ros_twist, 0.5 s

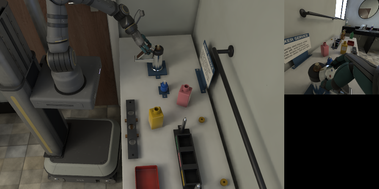R 429 185 153, 62 13 -77, 13 -99 -6, 38, tips 13 10 105, 18 61 106, 3 59 105. Base. Camera 428 -743 1007, -2 60 -80, 100 4 0

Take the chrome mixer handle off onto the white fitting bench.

twist: {linear: {x: -0.005, y: 0.000, z: 0.033}, angular: {x: -0.03, y: 0.13, z: 0.00}}
gripper: {position: 0.022}
thumb: {thumb_x: 0.002, thumb_y: 0.010, thumb_z: -0.002}
index: {index_x: -0.001, index_y: -0.008, index_z: -0.002}
middle: {middle_x: 0.000, middle_y: -0.006, middle_z: 0.000}
cmd_vel: {linear: {x: 0.000, y: 0.000}, angular: {z: 0.000}}
